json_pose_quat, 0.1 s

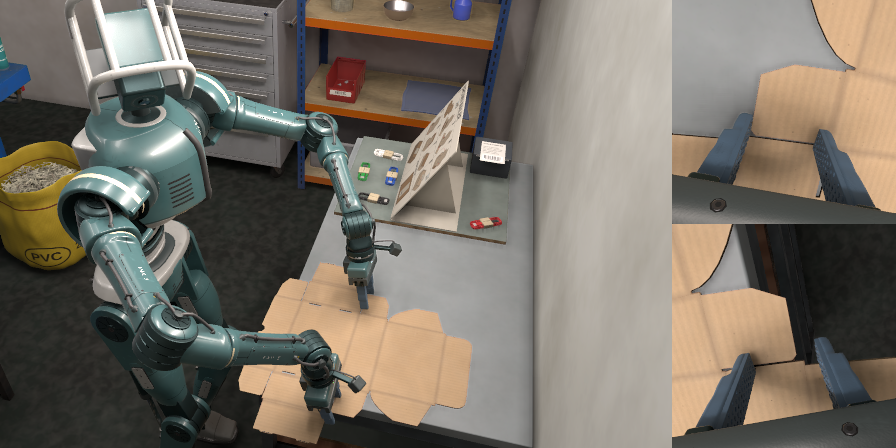R 516 -255 13, 20 13 -97, 2 -99 -13, 52. L 524 75 18, 21 -13 -97, -4 -99 13, 53. Base. Camera 673 -1051 1174, -16 76 -63, 97 23 3
{"right": {"position": [0.516, -0.255, 0.013], "rotation": [0.067, -0.993, -0.001, -0.100], "gripper": 0.052}, "left": {"position": [0.524, 0.075, 0.018], "rotation": [0.065, 0.992, -0.013, 0.105], "gripper": 0.053}, "base": [0.000, 0.000, 0.000]}

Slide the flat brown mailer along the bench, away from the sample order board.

{"right": {"rotation": [0.066, -0.993, -0.001, -0.099]}, "left": {"position": [0.521, 0.073, 0.015], "rotation": [0.072, 0.992, -0.012, 0.102], "gripper": 0.052}}
